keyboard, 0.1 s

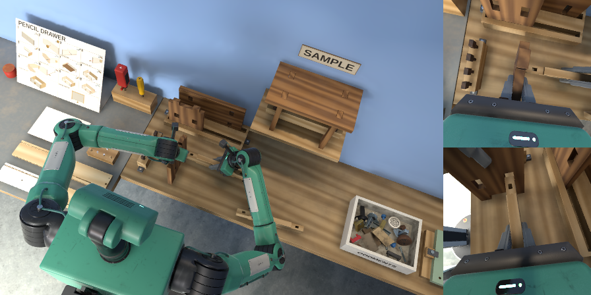R 98 1462 708, -58 78 23, 36 0 93, 22. L -51 1406 724, 15 90 40, 94 0 -35, 18. Base. Camera 1541, 8 88 47, 100 -9 0

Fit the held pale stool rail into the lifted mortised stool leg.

R> a6 w2 x22 L> x18
